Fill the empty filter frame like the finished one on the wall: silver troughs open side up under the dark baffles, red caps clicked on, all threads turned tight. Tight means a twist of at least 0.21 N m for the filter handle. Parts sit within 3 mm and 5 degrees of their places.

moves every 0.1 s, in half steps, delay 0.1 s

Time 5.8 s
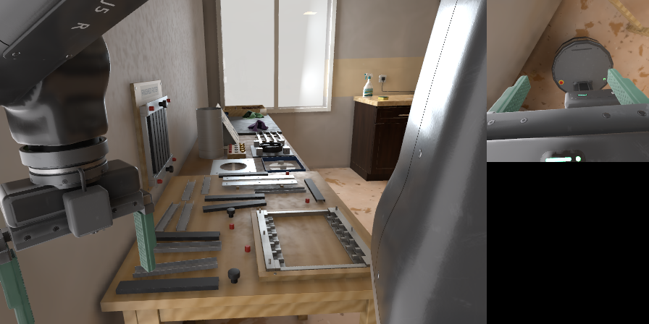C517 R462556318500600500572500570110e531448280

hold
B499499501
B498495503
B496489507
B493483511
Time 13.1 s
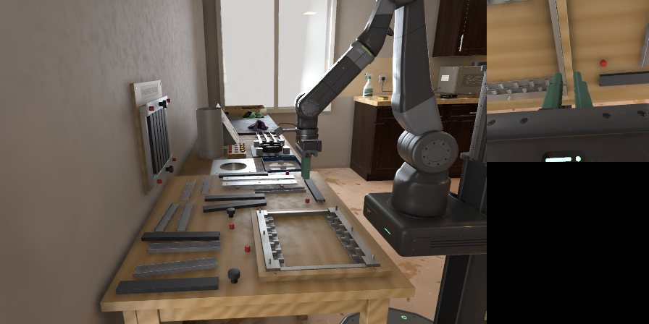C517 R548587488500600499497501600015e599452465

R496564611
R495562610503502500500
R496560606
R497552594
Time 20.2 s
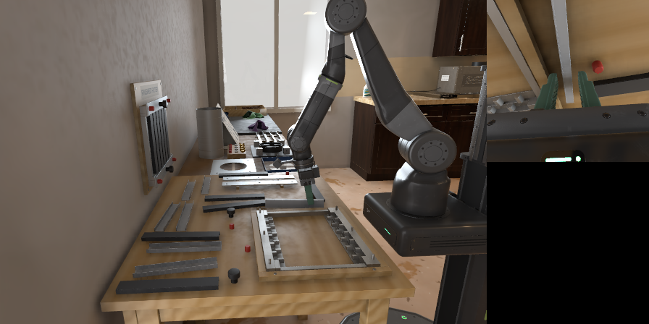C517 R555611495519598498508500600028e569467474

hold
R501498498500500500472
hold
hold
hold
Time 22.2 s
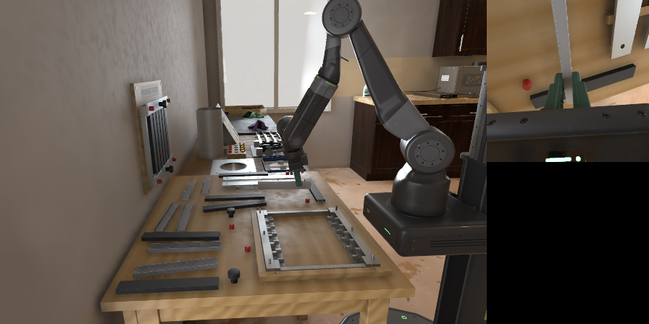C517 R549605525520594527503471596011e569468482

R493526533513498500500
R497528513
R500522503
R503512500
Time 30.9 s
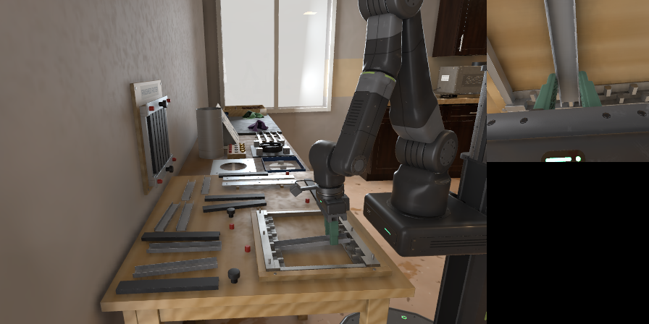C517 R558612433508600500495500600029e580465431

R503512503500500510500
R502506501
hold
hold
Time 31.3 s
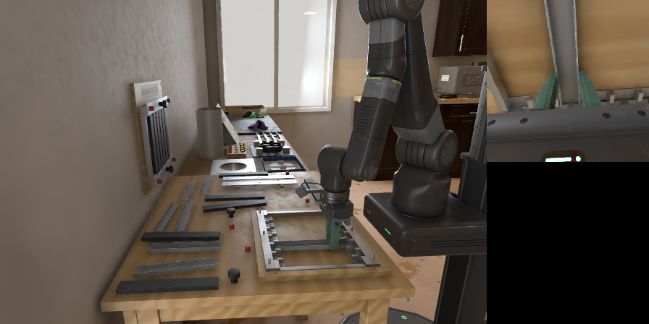C517 R558615433500600500495500600029e579466428

R502500501500500500510
R502500501500500500503
hold
hold
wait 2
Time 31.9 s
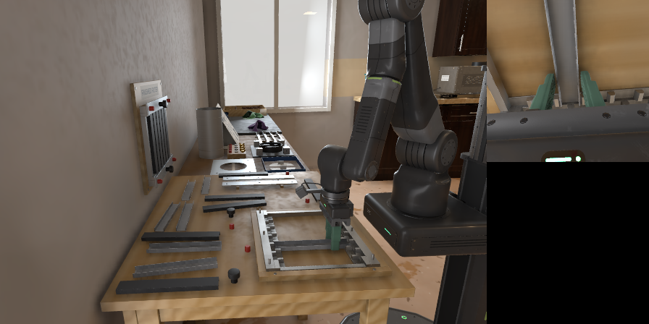C517 R558615433500600500495500600032e579466428

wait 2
R500486500
R499472502
R495458506500502500500
R486450514500506500500
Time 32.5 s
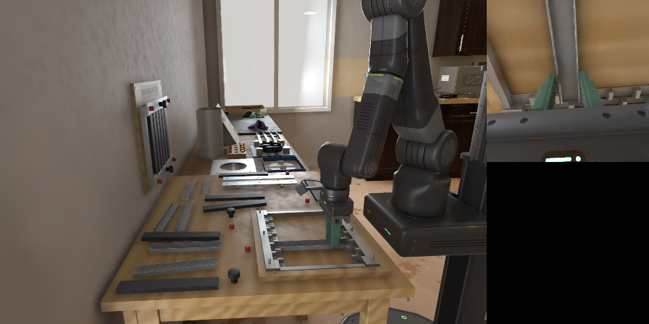C517 R558612433500600500495500600032e582464430

R465462533497516500500
R442482551497524500482
R422494565497532500500
R411498576494538501500
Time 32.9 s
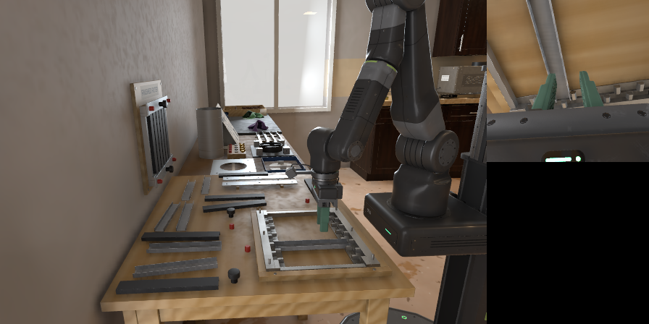C517 R550604440500600498507502600032e585460440

R405500583496540502500
R404500584496540502500
R404498584495540503500
R404498584496540505500
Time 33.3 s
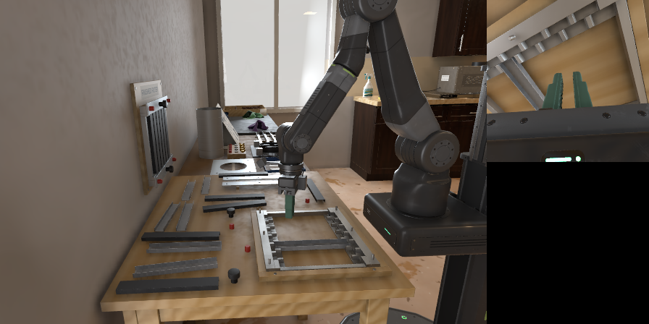C517 R529604457499600494535506593014e573464452

R403498583497540503500
R403500583497540503500
R403500583496540505500
R404498581498540506500
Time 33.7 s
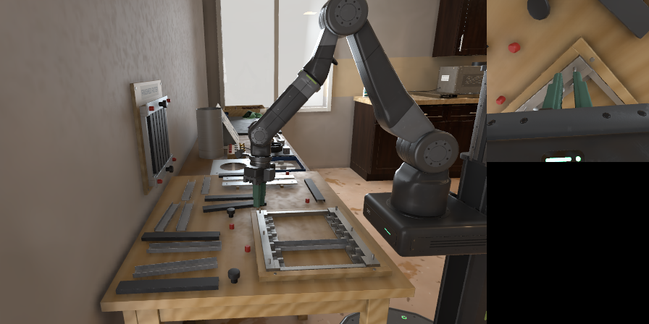C517 R507604476495600492562510578014e563470463

R405496583498540506500
R404498584498540506500
R403498583498540506500
R403498583499540504500
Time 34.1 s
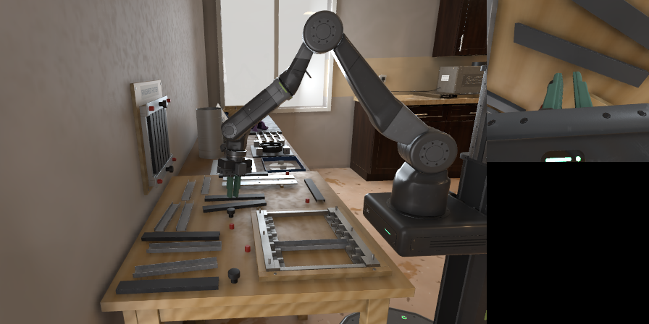C517 R486604494489599492582514555014e553480473

R403498583501540506500
R405498583499540507500
R409496578499538507500
R416500573501534506500
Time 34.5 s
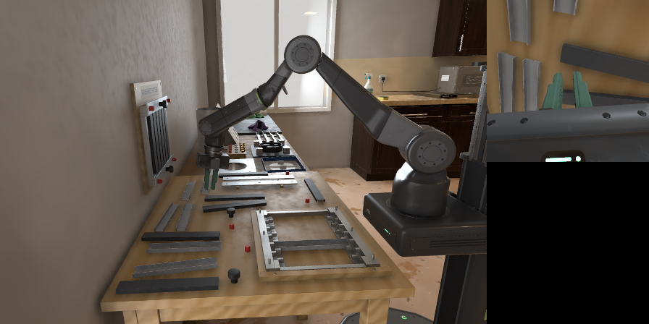C517 R464604513483598495595517527014e543493483

R430512556501528506500
R450526539501520506500
R470528517
R487524503502502501500
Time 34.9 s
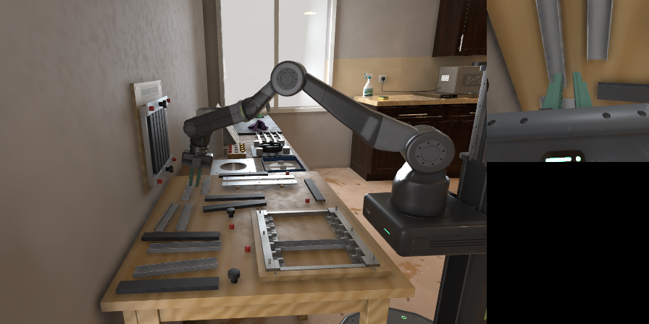C517 R448607526480598498598520506014e535509489

R497512497
hold
hold
hold
hold
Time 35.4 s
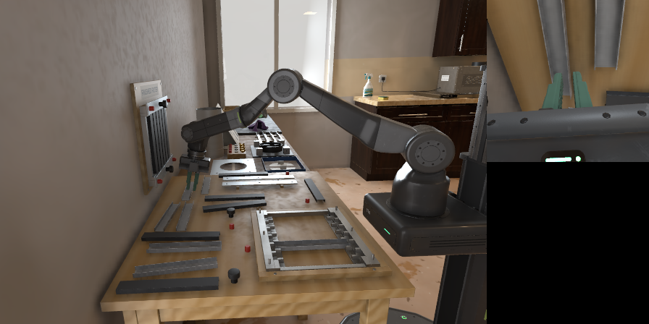C517 R446610527479598499598521505014e533512489

R503498497
R504498495
hold
R503496497
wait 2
R500508497
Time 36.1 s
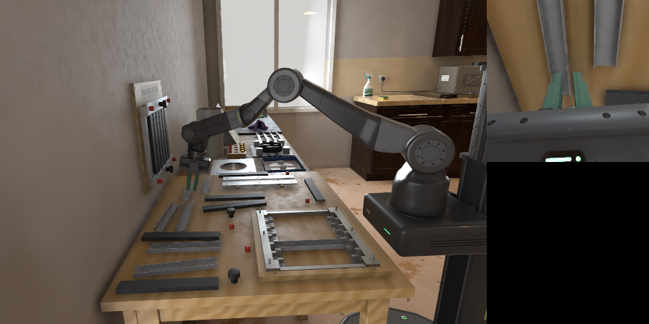C517 R446610526479598499598521505014e533512489

R501518496
R498524496
R497520497
R498512499
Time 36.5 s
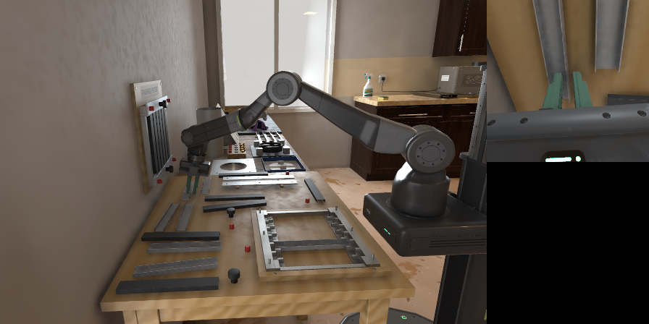C517 R446614526479598499598521505014e532514489

hold
hold
R503498500500502500486
hold
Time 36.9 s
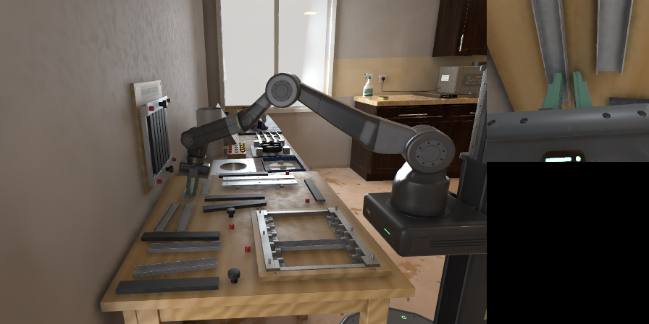C517 R446615526479598499598521505014e532515489

hold
hold
hold
R503498497
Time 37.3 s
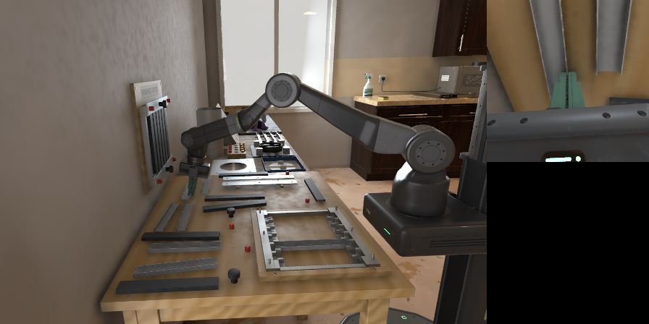C517 R446615526479598499598521504001e532515489

hold
hold
hold
R504486498
R507472498
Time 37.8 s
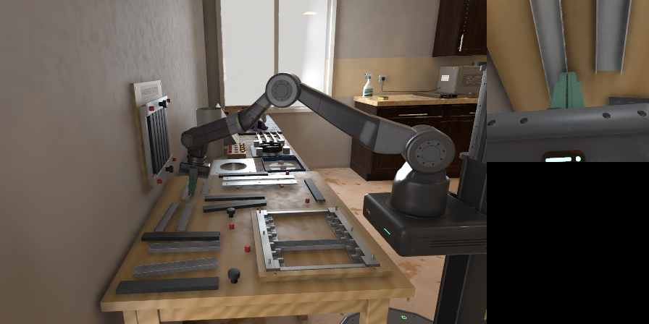C517 R446615526479598499598521504000e532515489

R515452494500498500500
R526442488500494500500
R541450469500488500500
R556468448500480497500
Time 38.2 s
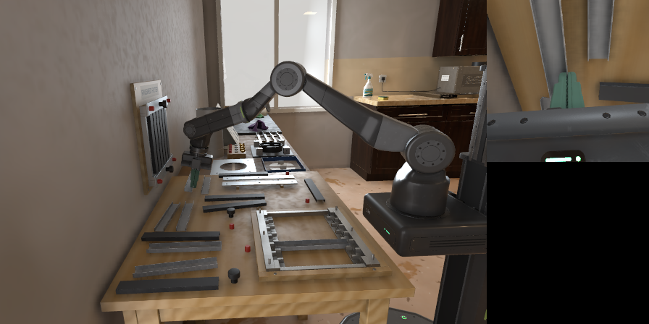C517 R450605524479598498598521507000e535507488

R573484428499472494500
R586494415499466494500
R592496408499464494500
R592496408499464494500
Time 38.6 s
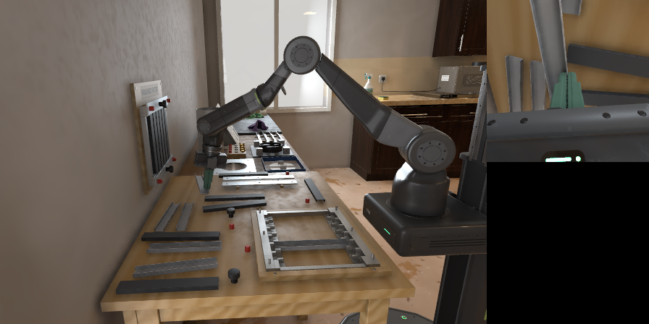C517 R467603508483598494594518529000e544492481

R591496406501462493500
R592496408502462494500
R592496408501464496500
R591496409499464494500
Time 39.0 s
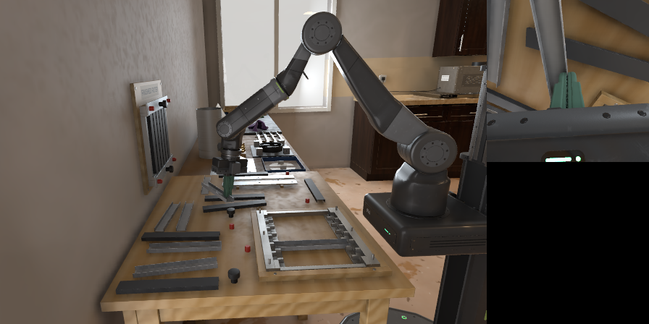C517 R487602487489599491583514555000e553479471

R591496409502462494500
R591496409502462494500
R593496410502464494500
R591498412502464494500
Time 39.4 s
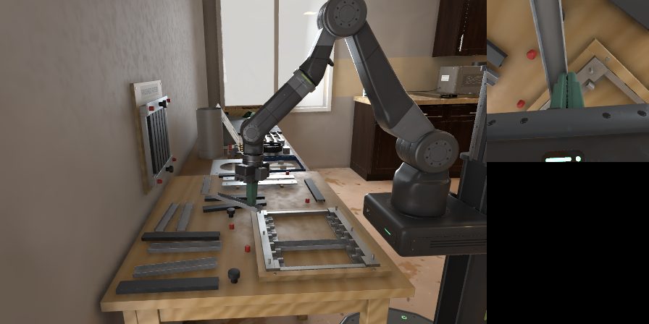C517 R507602467496599490564510576000e563470461

R590496411502462494500
R590496411503462497500
R593496410503464497500
R591496412504464495500
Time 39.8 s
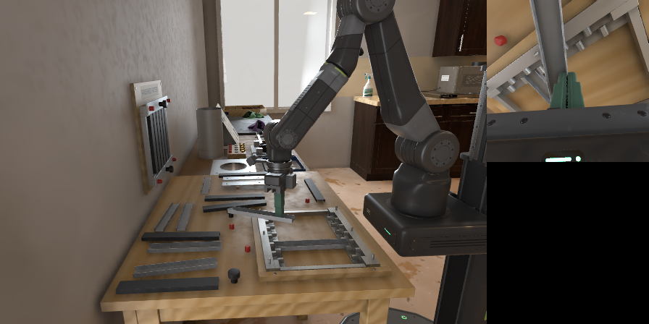C517 R527601448501600493540506591000e573464449

R588496412504464495500
R588498412503464497500
R586498415503464497500
R580498423503468497500
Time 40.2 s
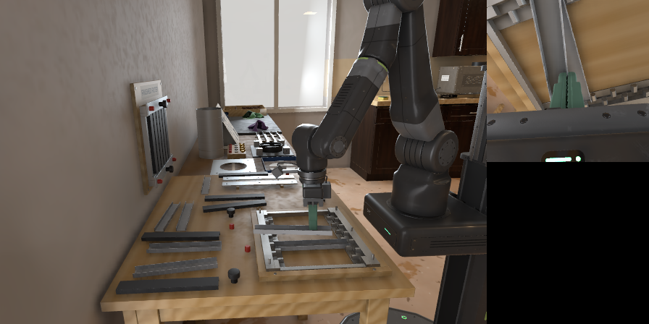C517 R547601428505600497513502599000e585460438

R563506440503476497500
R543516458501482498500
R523524475500490500500
R510524491
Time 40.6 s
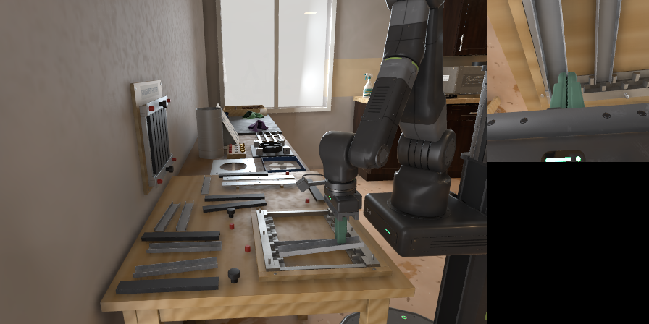C517 R559603416507600501495499600000e592460429

R503512500498500499500
R502502501
hold
hold
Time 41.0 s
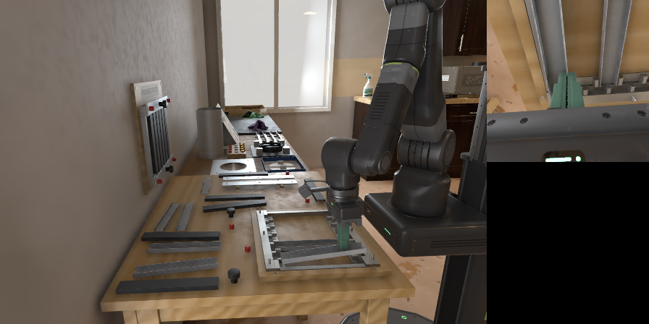C517 R560606416507600500495500600000e590462426

hold
hold
R499500502
R499500504
R499500504
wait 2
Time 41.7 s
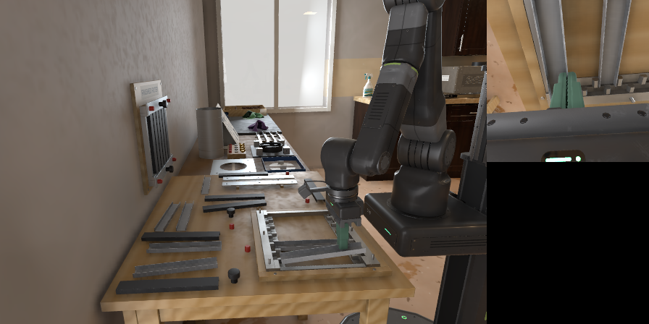C517 R559606416507600500495500600000e590462426

R499508502
R499516502
R497518500500498497500
R497518500499498494500
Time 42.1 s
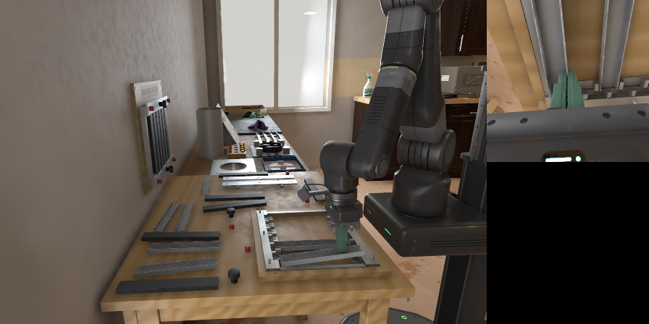C517 R559608416507600500495500600000e588463425

R497512500
R496508502
R499514502501500506500
R503518500500502513500
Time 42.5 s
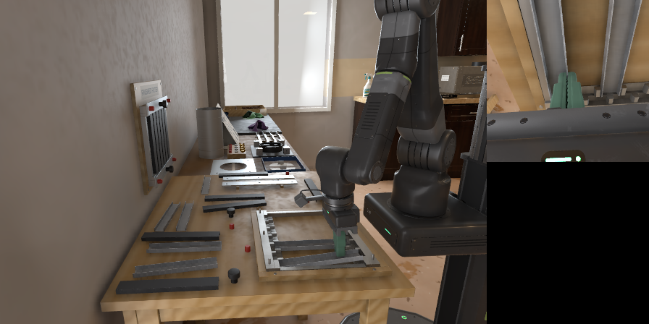C517 R558611416509600500494500600001e584466423

R503516500500502513500
R503512500500500510500
R503506500499500504500
hold
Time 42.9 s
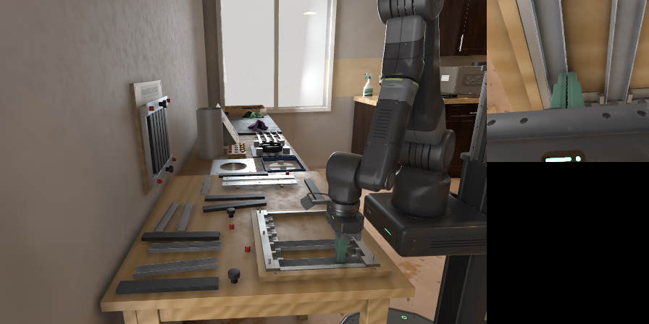C517 R558615416500600500495500600000e585467419

hold
R502500501500500500513
hold
hold
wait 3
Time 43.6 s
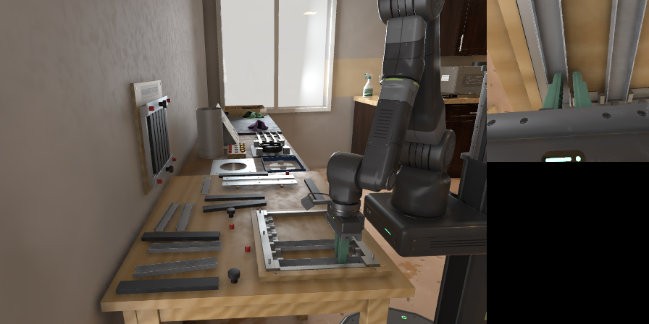C517 R559615416500600500495500600013e585467419

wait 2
R499488502
R499474502
R496460502
R485452503
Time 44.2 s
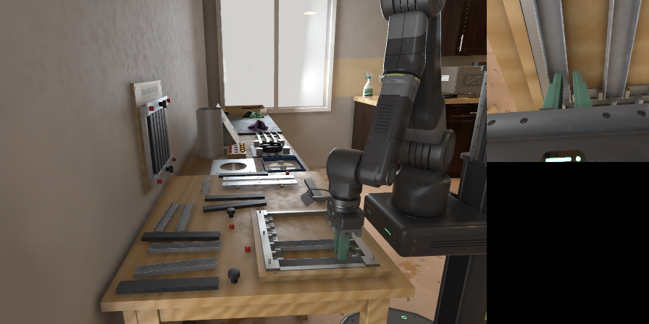C517 R558611416500600500495500600013e587465421

R461466509
R437486513
R411498517
R392504520
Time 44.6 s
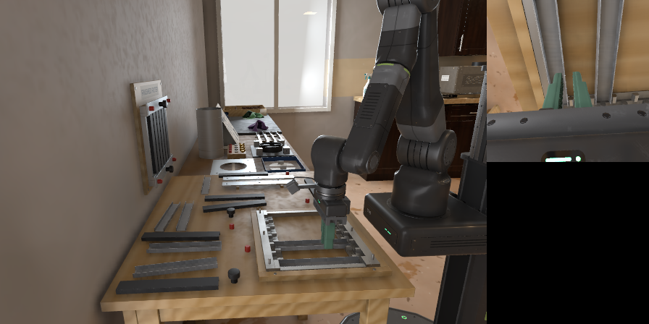C517 R547605417500600500495500600013e587463427

R383508522
R380508522
R380508522
R381508521
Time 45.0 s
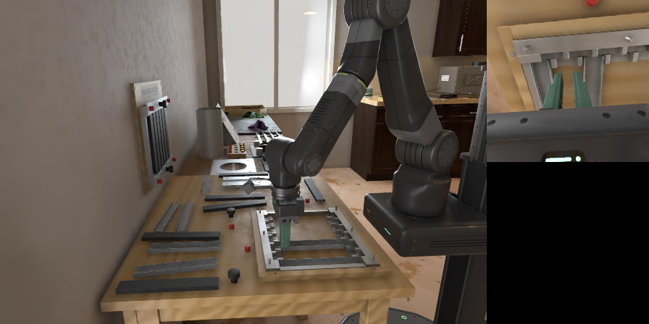C517 R521607422501600500495500600013e573469430

R383506522500502503500
R383506522
R383506522
R387506520
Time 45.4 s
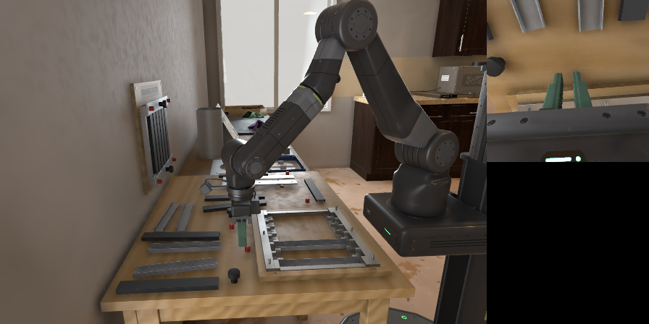C517 R494609426500600500496500600013e558479433

R404506519
R423504514
R447502511
R469500506
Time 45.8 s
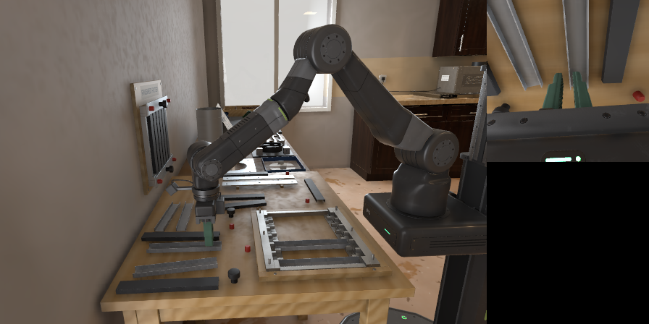C517 R474610430500600500496500600013e546491435

R486498504
hold
hold
hold
hold
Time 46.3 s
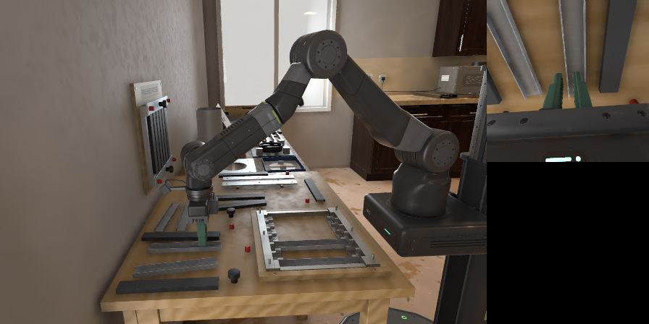C517 R471610431500600500496500600013e544493436

R504508501500504500500
R504520501500508500500
R503526500
R503524500
R503514500
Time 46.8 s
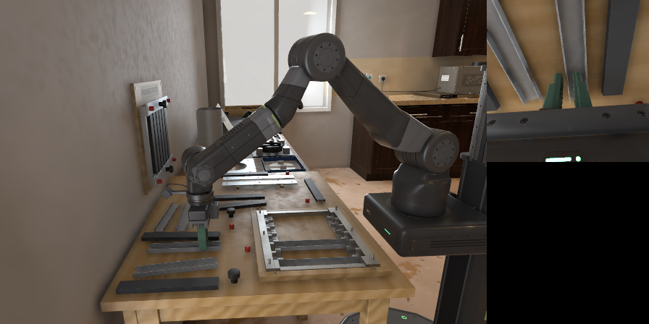C517 R472614430500600500499500600013e543495435

hold
R502498501
R502498501500500500487
hold
R502498501
